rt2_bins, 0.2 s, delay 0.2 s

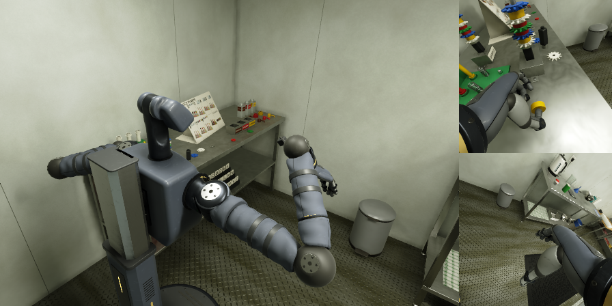R 330 -429 1085, 0 0 -100, 87 -50 0, 96, tips 15 -12 123, 21 106 124, 4 106 125, -13 107 122, -28 104 102. L 325 487 814, 8 -40 -91, -98 -19 0, 30, tips 16 -16 107, 16 -79 108, 7 -44 74, -10 -40 66, -22 -39 59. Base. Camera -431 -663 1613, 70 54 -46, 62 -78 2

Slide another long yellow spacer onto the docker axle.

0 128 128 128 128 128 128 0 128 128 128 128 128 128 128 128 128 128 128 128 128 128 128 128 128 128 128 128 128 174 128 128 128 128 128 128 128 128 128 128 128 128 128 128 128 128 128 128
